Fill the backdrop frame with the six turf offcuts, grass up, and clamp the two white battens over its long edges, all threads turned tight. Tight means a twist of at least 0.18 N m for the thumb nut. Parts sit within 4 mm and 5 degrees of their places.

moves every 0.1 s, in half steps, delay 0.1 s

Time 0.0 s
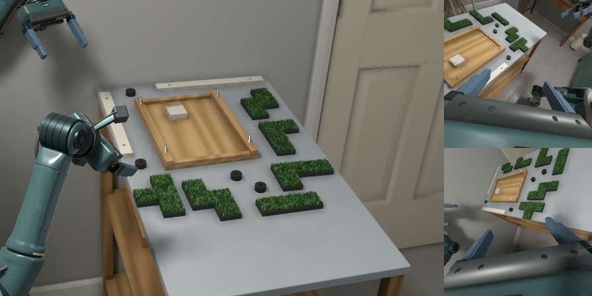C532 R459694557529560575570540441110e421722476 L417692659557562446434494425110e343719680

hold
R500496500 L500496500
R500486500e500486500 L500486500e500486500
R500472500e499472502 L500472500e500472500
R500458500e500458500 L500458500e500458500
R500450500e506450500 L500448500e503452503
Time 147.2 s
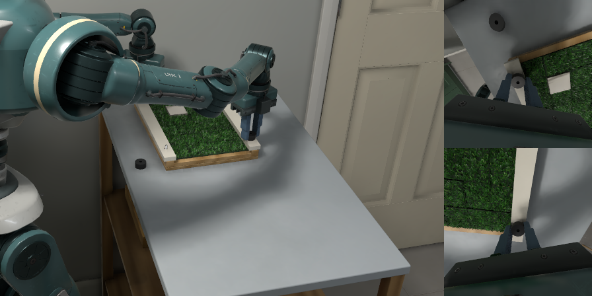C532 R534740653499600500585501552025e504675585 L461739695500600501595500469027e388683673

R501500498499608502500e493510502 L498502499500608500500e498494506
R501500498499608502500 L498502499500608500500
R500500497497608500500 L498502499500608500500
R500500497497608500500 L497502500500608500500
R500500497499610502500 L497502500500610500500
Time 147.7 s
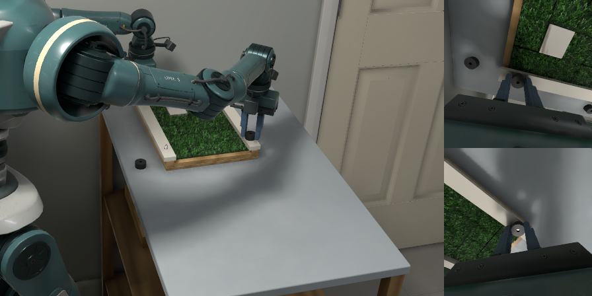C532 R535740653499600500591501459025e503677585 L461739695500600501528501404027e388680675

R498500499499610502500 L497502500500610500500
R498500499497608500500 L497502500500608500500
R498500499497608500500 L500502500500608500500
R498500499499608502500 L500502500500610500500
R500500500500610500500 L501502498500610500500
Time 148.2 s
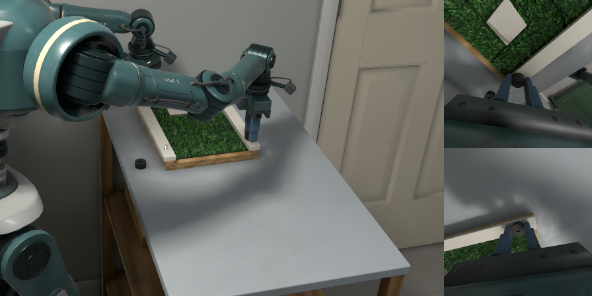C532 R535740652499600500516500401026e502678586 L460740695500600501435501424027e387676677

R500500500498590499500 L500500500500586500500
R500500500500546500500 L498500499500544500500
R500500500500514500492
R500500500500502500504
hold
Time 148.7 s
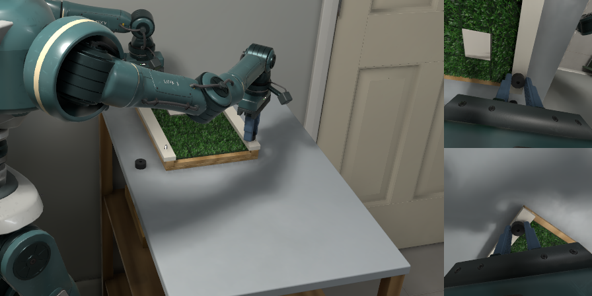C532 R535740652499600500458500409026e502679585 L460740695501600501404501472027e387675678

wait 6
R500502500500524500500 L498500499500526500500
R500502500500544500500 L498500499500548500500
R499500502500536500500e492506504 L498500499500538500500
R499500502500516500504 Le503506497
hold
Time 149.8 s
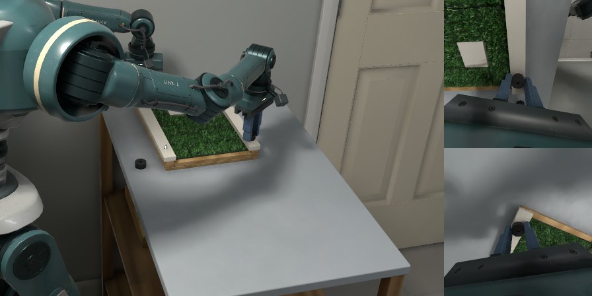C532 R535740652499600500441499420026e502679586 L461740695501600501400501493027e387674678

L500500500499500502504
hold
hold
L499500502500524500500
L499500502500546500500
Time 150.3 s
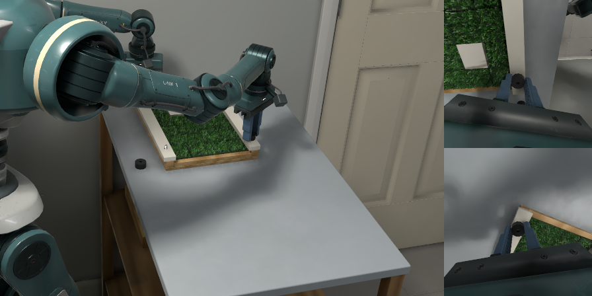C532 R535740652499600500439499420026e501679586 L461740695500600500400500495027e387674678

L500500500500538500500
hold
L500500500500502500504
hold
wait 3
L500500500500542500500
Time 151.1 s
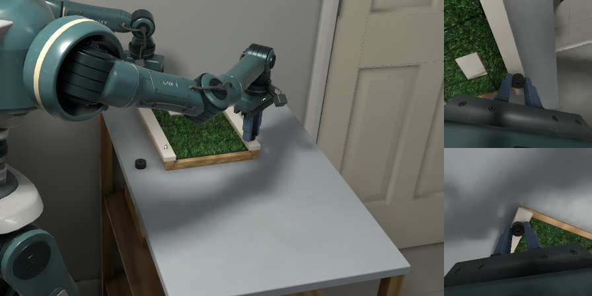C532 R535740652499600500439499421026e501679586 L460740695500600500401500517025e388674678

L500500500500578500500
L500500500500564500500
L500500500500526500500
L500500500500508500500
hold
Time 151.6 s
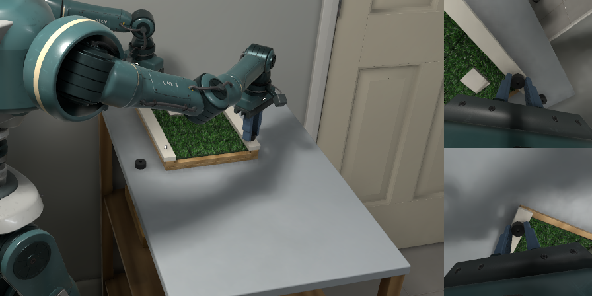C532 R535740652499600500439499421026e501679586 L460740695500600500414500552027e388673678

hold
L500500500500516500500
L500500500500530500500
L500500500500524500500
L500500500500510500500
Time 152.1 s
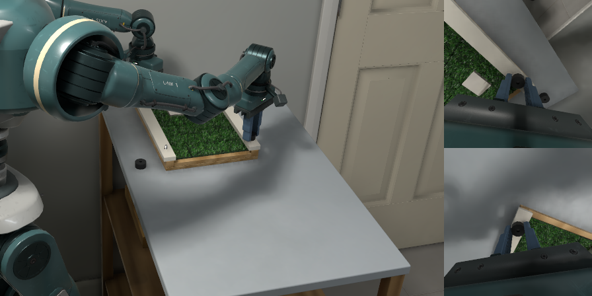C532 R535740652499600500439499421026e501679586 L460740695500600501421500561027e388672678

hold
hold
L500500500500506500490
L500500500500514500500
L500500500500520500500
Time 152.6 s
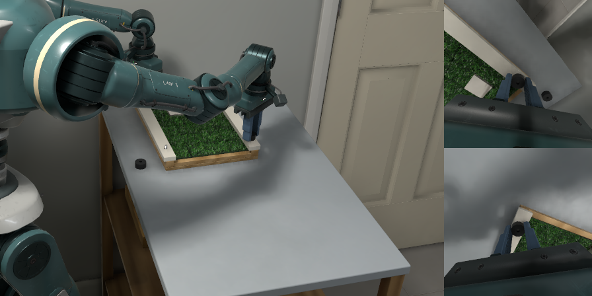C532 R535740652499600500439499421026e501679586 L460740695500600501424499566027e388672679

L500500500500524500500
L500500500500526500500
L500500500500526500500
L500500500500518500500
hold
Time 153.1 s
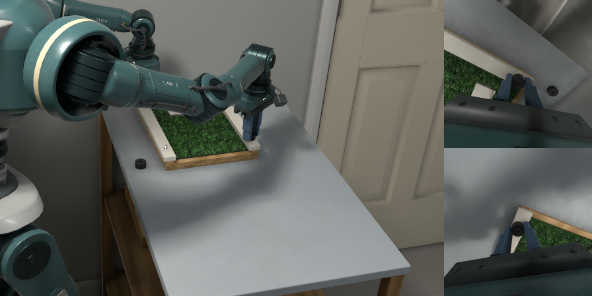C532 R535740652499600500439499421026e501679586 L460740695500600501440499580026e388672679

hold
R499500502500500500517 L502500501500498500517
hold
hold
hold
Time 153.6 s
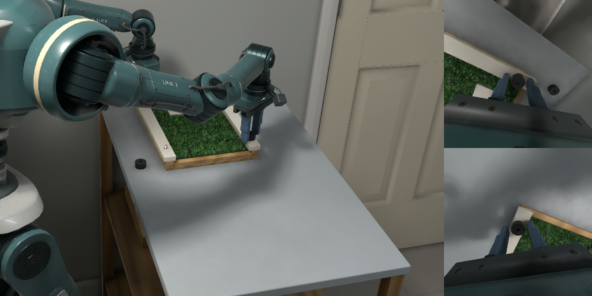C532 R534740652499600500439499421042e501679586 L460740695500600501441499581041e388672679

R501498498 L498498499
R501488498 L500490500
R498472499 L500478500
R493454496502494501500 L499460504498496499500
R484446494503482500508 L495452509498488499508
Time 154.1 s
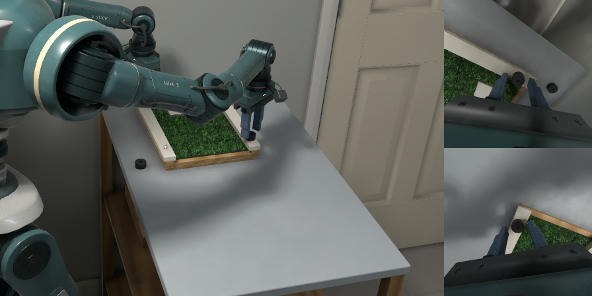C532 R534736652499600500439499420043e502679585 L460737695500600501441499581043e388671679

R462458486501458498500 L492460522500470500500
R439476480500436500500 L487476534500450500500e490498505
R422494471497418500500 L480496549500430500500
R412504468499406502500 L474510559499416502500
R405510467500400500500 L473516563499410502500
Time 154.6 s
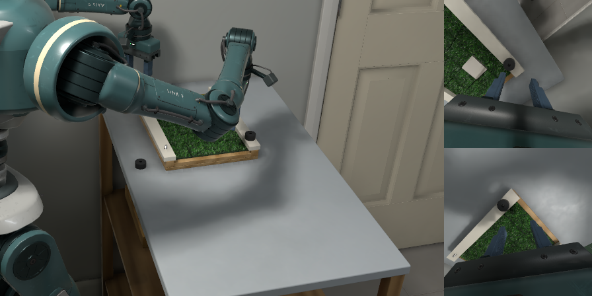C532 R520729647500600500488500401051e506683576 L457730704500600500413500548051e385668681

R406510465500398500500 L474516562502410501500
R406510465500396500500 L478514557502418501500
R405508467499398502500e500514479 L481512547500432500500
R405508467500398500500 L487508534500452500500
R408508467500400500500 L492504519502472501500
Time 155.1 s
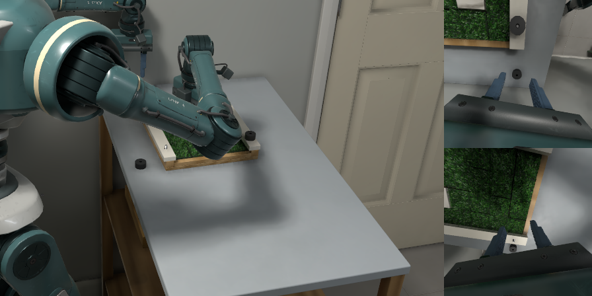C532 R496731639500600500572500431051e508688567 L451733718500600499402500479051e386669681

R408508467500400500500 L498502509502486501500
R409508468500402500500
R415506470500410500500
R428506473499422502500
R447504482499444502500
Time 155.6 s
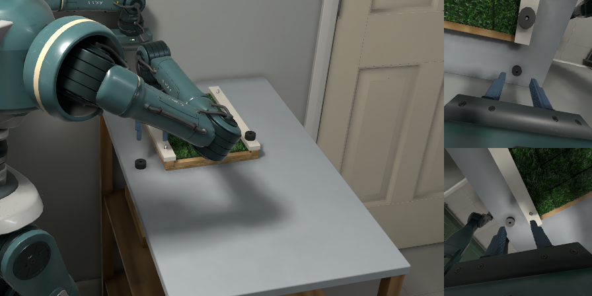C532 R472733631501600500599499511051e508689566 L450734720500600500405500470051e387669680

R469502490499466502500
R485502496502484501500
hold
R500500500500500500500
hold
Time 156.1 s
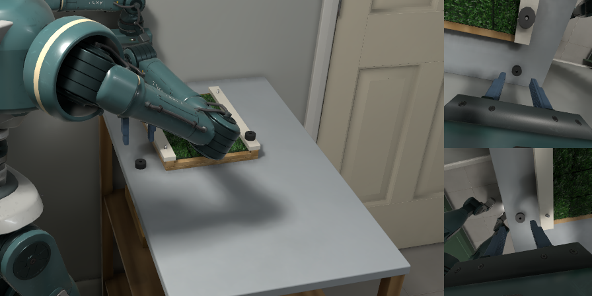C532 R466734629500600501594500533051e507689567 L450734720500600500405500470051e387669680

hold
hold
R503512500 L499510502
R504528498 L499524504
R507546498 L500540506
R508556499 L500552506
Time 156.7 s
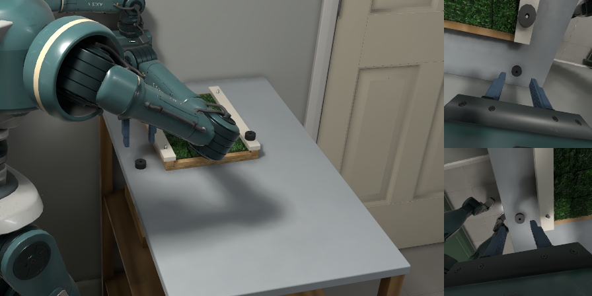C532 R467736628500600500594500533051e507689567 L450736720500600500405500470051e388670680

R507556498 L500552503
R503548497 L500546503
R500532500 L502532501
R499520502 L500520500
R500510500 L500508500
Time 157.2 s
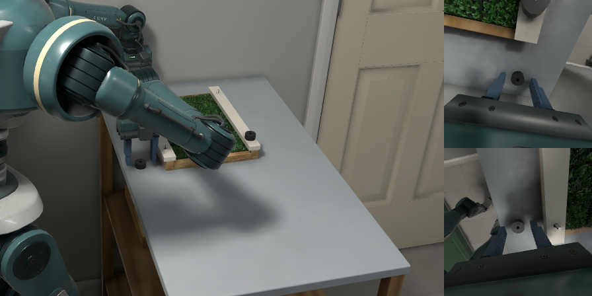C532 R468749628500600500594500533051e505693564 L450748721500600500405499470051e395674675

hold
hold
hold
hold
R500500500500500500465 L499500502500500500466
hold
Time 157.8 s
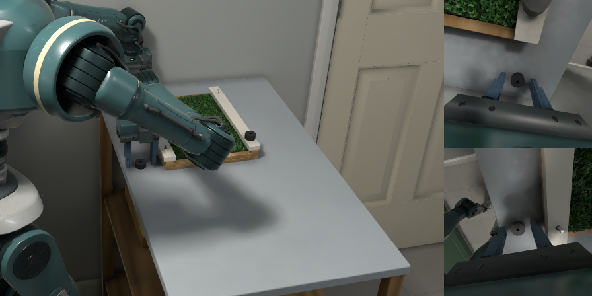C532 R468750628500600500594500533050e505693564 L450749721500600500405500470050e395674674

L500500500
hold
hold
hold
R500488500 L500492500
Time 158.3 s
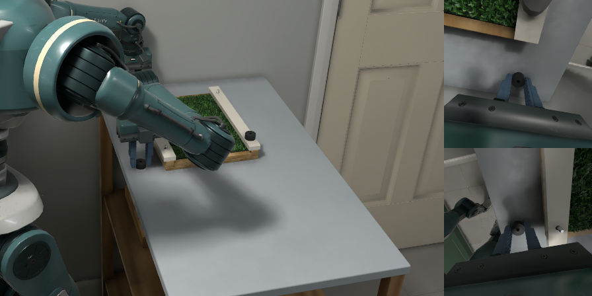C532 R468750628500600500594500533027e505693564 L450749721500600500405500470026e395674674

R500468500 L500478500
R502440501 L501458498
R501414498e511478512 L502438494
R501408498 L504430485
R501426498 L509430474
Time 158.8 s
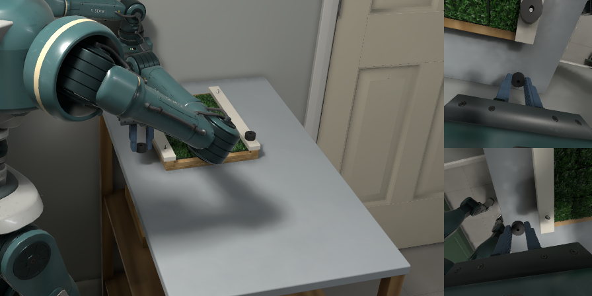C532 R468736628500600501594500533027e507690565 L451739720500600500405500470026e390671678

R502454501e512474513 L511444468
R500480500e508482509 L510460472
L506478484498500499500
hold
L501498498
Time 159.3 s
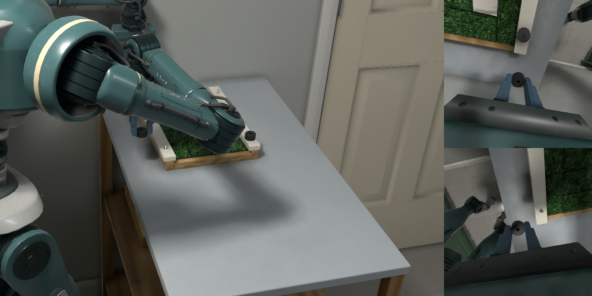C532 R468728628500600500594500533027e509685567 L453728714500600500405500470026e385667682

hold
hold
hold
B500500499
B500501493
B501504483
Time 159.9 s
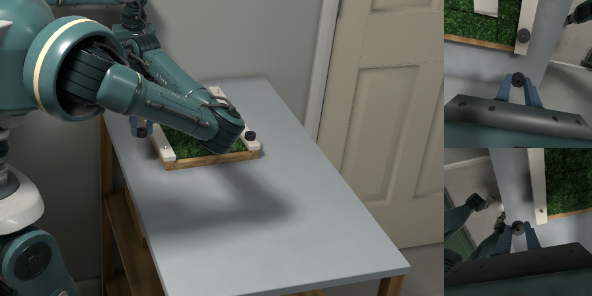C532 R468728628500600500594500533027e509685567 L453728714500600500404500470026e385667682

B502507470
B503509457
B503511446
B504513437
R500500500 B505515429
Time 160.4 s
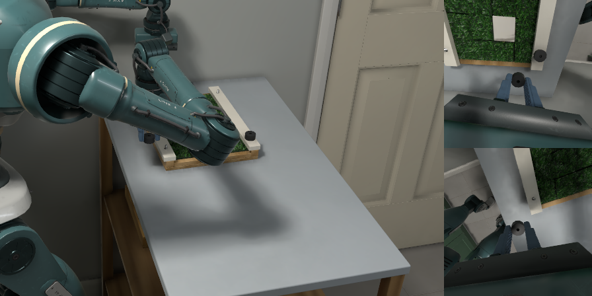C532 R474728621500600500598500519027e507685557 L471728708500600500401500484026e397667685

B505517425
B505517422
B505516422
B505516422
B505516427
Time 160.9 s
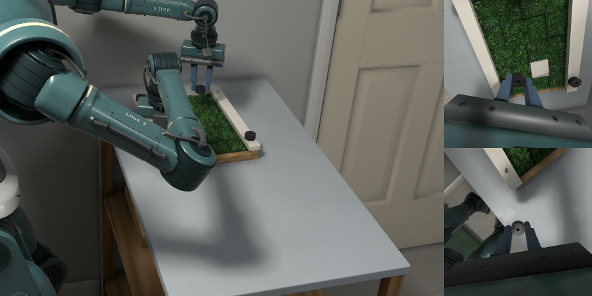C532 R482728605500600500600500491027e495685534 L503728689500600500401500512026e425667688

B505515432
B504512441
B503510450
B502508461
B502506472
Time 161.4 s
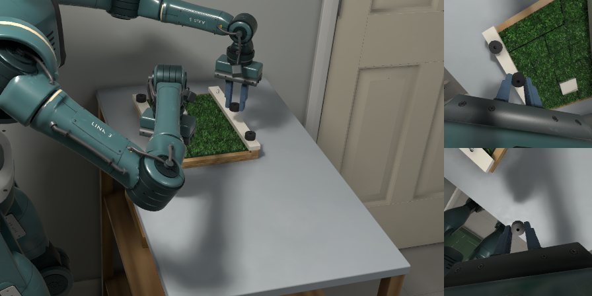C532 R484728591500600500595500469027e482685518 L525728668500600500406500534026e449667684

B501503486
hold
hold
hold
hold
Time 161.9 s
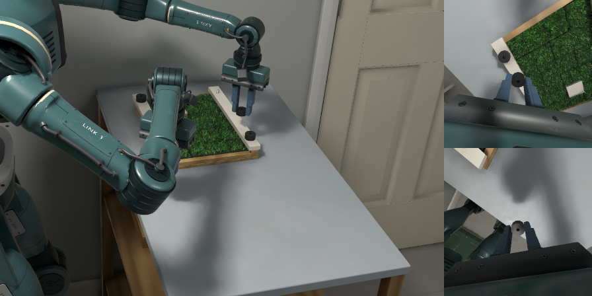C532 R485728588500600500594500466027e478685515 L527728665500600500407500538026e454667683

R500500503500496500500 L500500500500498500500
R499500510500482500500 L498500506500482500500
R499500523500462500500 L497500513500462500500
R498502540500432500500 L495502525500432500500
R497502553500406500500 L494502532500408500500
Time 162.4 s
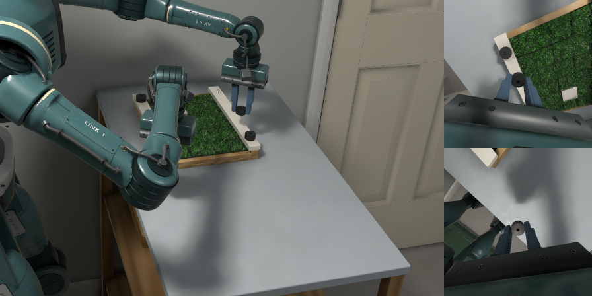C532 R485728592500600500599500485027e479684518 L527728666500600500402500519026e454667683

R497502560501396498500 L493502536502398501500
R498500561501394498500 L492500535502396501500
R498502561501392498500 L492500535502394501500
R497502563500392500500 L493500536500394500500
R498502561500392500500e505482562 L493502536500394500500
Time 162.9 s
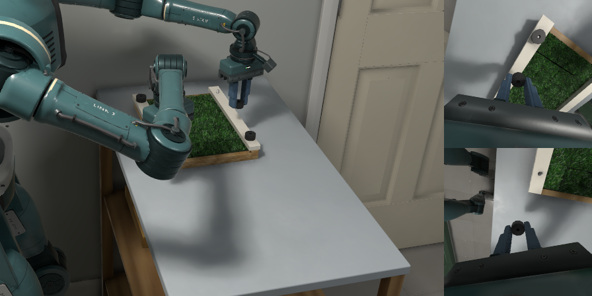C532 R484729608500600500570500572027e484678532 L525728676500600500426500432026e451668687

R498500561500390500500 L492502538503392500500
R497502560501392498500 L492502535502394501500
R498502561501392498500 L493500533500394500500
R498502561501392498500 L493500536500394500500
R497500560500394500500 L492502538502394501500
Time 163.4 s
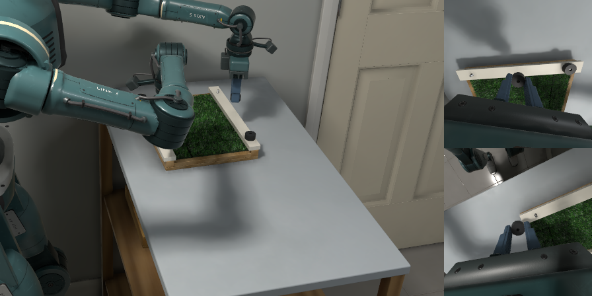C532 R484729624500600500479500598027e485672548 L523728685500600500514500401026e448669691

R498500556500402500500 L492502535502394501500
R498502548500412500500 L492502535503392500500
R499502536501436498500 L493500536501392498500
R499500520501462498500 L493502536500394500500
R501500508501482498500 L493500536500394500500
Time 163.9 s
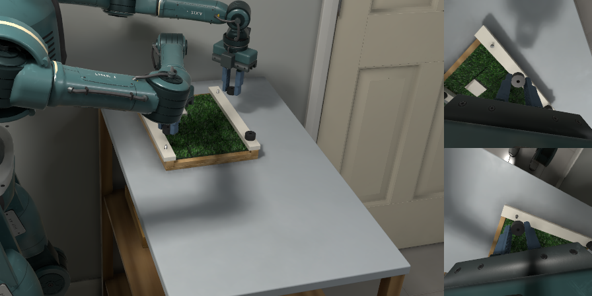C532 R483729636500600500418500558027e482667562 L521729695500600500590500456026e446670693

R500500503500494500500e497504503 L492500535500394500500
Re497508500 L492500538500392500500
L493502536502394501500
L493502533502394501500e497508497
L493502533500396500500
